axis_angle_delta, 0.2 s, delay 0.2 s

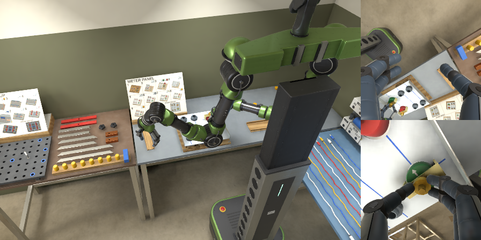R 418 143 112, 0 0 -100, -58 -82 0, 19, tips 0 -19 144, 12 18 146, -12 18 146. L 152 635 379, 0 0 -100, 67 74 0, 64, tips 0 41 145, 12 -40 146, -12 -40 146. Base. Camera -834 703 1423, 71 -17 -68, -25 -97 -2

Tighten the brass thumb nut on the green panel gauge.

right position: 0.1 0.0 0.3; rotation: -0.07 0.04 1.00 1.0; gripper: 0.6; thumb: 0.0 0.1 0.0; index: 0.0 -0.1 0.0; middle: 0.0 0.0 0.0
left position: 0.0 0.0 0.0; gripper: 6.4; thumb: 0.0 0.0 0.0; index: 0.0 0.0 0.0; middle: 0.0 0.0 0.0
base: 0.0 0.0 0.0
